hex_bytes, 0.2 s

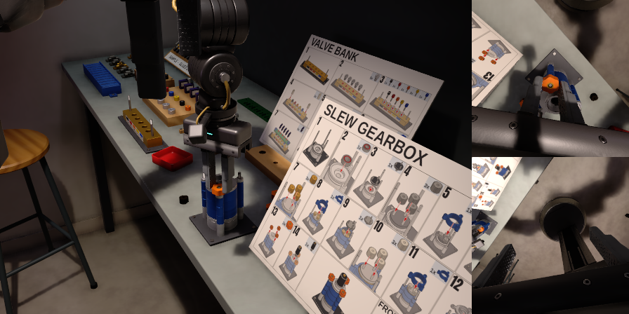R -56 123 424, 0 100 0, -16 0 -99, 110. L -37 448 772, 0 100 0, -85 0 52, 24. Camera 567, -1 46 89, 100 1 0

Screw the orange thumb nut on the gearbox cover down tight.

8008008008008008000008018008008047F0C25A44
